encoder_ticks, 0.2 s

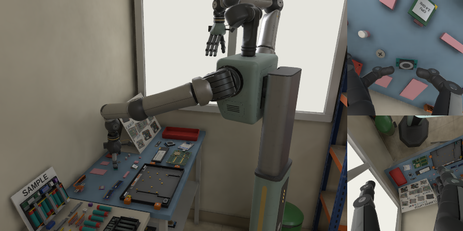R joints 0 147 60 121 -84 74 70, 292 -180 604, 0 0 -100, 0 100 0, 126, tips 0 -75 145, 23 74 147, 0 74 147, -23 74 147. L joints 67 26 -80 45 -73 -13 60, 643 276 24, 2 -2 -100, -71 70 -3, 41, tips 0 31 129, 23 -102 129, 0 -28 131, -23 -102 129. Torso joints 816. Base. Camera -398 1215 790, 54 -77 -34, -82 -57 0
2046,3716,2727,3425,1089,2885,2841,126,0,-75,145,23,74,147,0,74,147,-23,74,147,2814,2344,1140,2562,1212,1897,2735,41,0,31,129,23,-102,129,0,-28,131,-23,-102,129,816,0,0,2048

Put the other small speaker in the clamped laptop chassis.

2045,3716,2727,3425,1089,2885,2841,126,0,-75,145,23,74,147,0,74,147,-23,74,147,2808,2341,1138,2554,1222,1897,2728,41,0,31,129,23,-102,129,0,-28,131,-23,-103,129,816,0,0,2048
